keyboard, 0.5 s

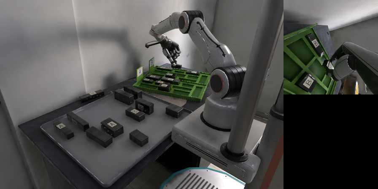R 245 483 1413, 45 84 -31, 37 14 92, 13, tips 22 43 176, 22 91 177, 10 64 89, -14 60 80, -31 60 72. Camera 573, 0 46 89, 100 0 0

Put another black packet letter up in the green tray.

> d24 f28 w26 i5 e3 l2 x13
